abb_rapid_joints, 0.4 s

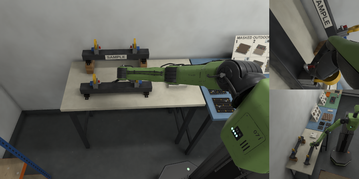R joints 14 45 53 -84 62, 315 -656 121, -46 -1 -89, 1 -100 1, 0, tips 15 35 124, 16 56 126, 7 44 63, -10 42 56. Torso joints 864. Base. Camera 473 151 1006, -14 -62 -77, -98 19 2
MoveAbsJ [13.6,45.5,53.3,-84.3,61.9], vmax, fine, tool0;
g_MoveTo 0.0;
Set_thumb [14.7,35.2,123.9];
Set_index [16.0,56.2,125.7];
Set_middle [6.9,44.0,63.0];
Set_ring [-9.9,42.2,56.3];
Set_torso [864.1];
Set_base [0.0,0.0,0.0];

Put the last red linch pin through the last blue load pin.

MoveAbsJ [13.6,45.4,53.2,-84.2,61.9], vmax, fine, tool0;
g_MoveTo 4.1;
Set_thumb [14.6,31.6,124.2];
Set_index [15.1,59.1,126.1];
Set_middle [6.8,44.0,62.8];
Set_ring [-9.9,42.3,56.3];
